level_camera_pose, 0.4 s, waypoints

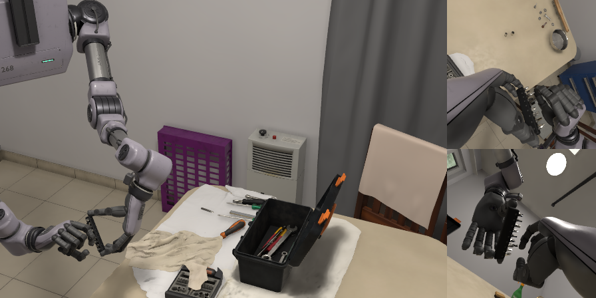R -329 908 1128, 84 39 -38, 38 -92 -12, 7, tips 15 31 108, 22 62 109, 5 44 74, -11 40 66, -27 37 59. L -318 895 1184, -91 40 -3, -36 -78 52, 87, tips 13 7 124, 25 -100 124, 5 -90 125, -14 -87 121, -36 -87 109. Base. Camera 1168, 0 48 88, 100 0 0
R418727532584539462538408488007t500500500i500500500m500500500r500500500l500500500 L420724546409540497464422552087t500500500i500500500m500500500r500500500l500500500 B500500500

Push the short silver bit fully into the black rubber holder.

R418728534584539462538408488007i500501500 L420724546408540497464422552072t502484503i499515502m500501500l499500500
